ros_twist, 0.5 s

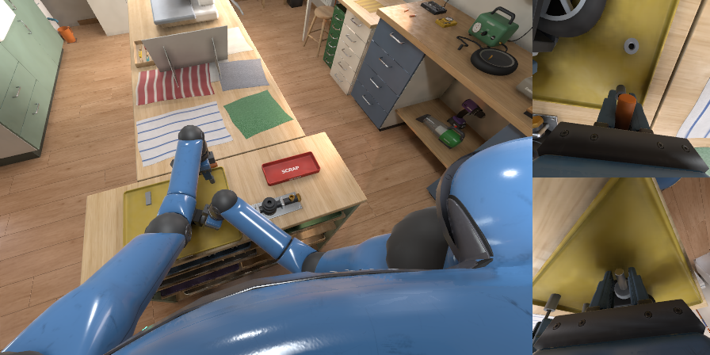R 437 82 36, 19 33 -92, -86 51 0, 27. L 621 57 73, 0 0 -100, 100 0 0, 21. Base. Camera 95 -21 840, 49 -16 -86, -31 -95 0

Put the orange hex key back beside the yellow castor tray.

right_twist: {linear: {x: 0.000, y: 0.000, z: 0.000}, angular: {x: 0.00, y: 0.00, z: 0.00}}
right_gripper: {position: 0.038}
left_twist: {linear: {x: 0.000, y: 0.000, z: -0.032}, angular: {x: 0.00, y: 0.01, z: 0.00}}
left_gripper: {position: 0.044}
cmd_vel: {linear: {x: 0.000, y: 0.000}, angular: {z: 0.000}}
